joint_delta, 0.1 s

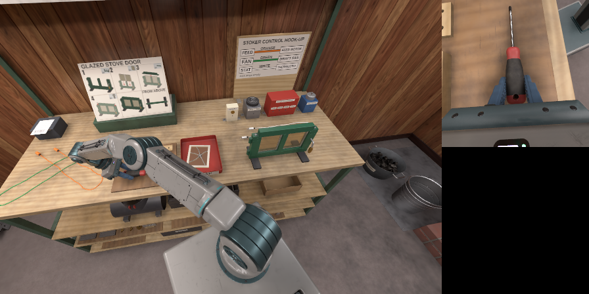R joints -22 82 37 42 -53 94 -19, 603 279 25, -17 -50 -85, -94 34 -1, 31. Torso joints 591. Base. Head -28 50. Camera -9 114 778, 57 -30 -77, -47 -88 0

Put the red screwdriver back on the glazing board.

R499501499498500502499490 B500500500
